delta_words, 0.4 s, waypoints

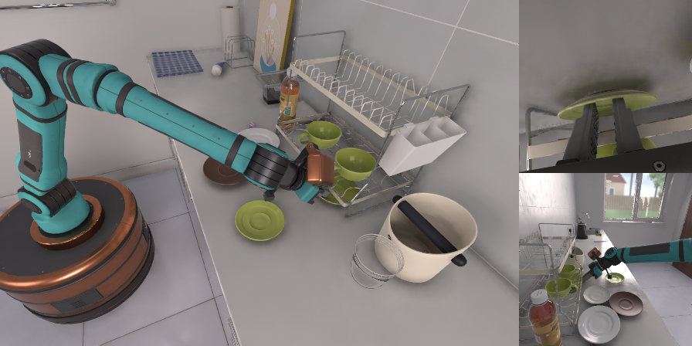R 183 511 492, 71 63 31, -40 0 92, 17. Camera 1388, 2 68 73, 100 -2 0

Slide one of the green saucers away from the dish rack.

R left 19 down 1 near 10 tipaway 0
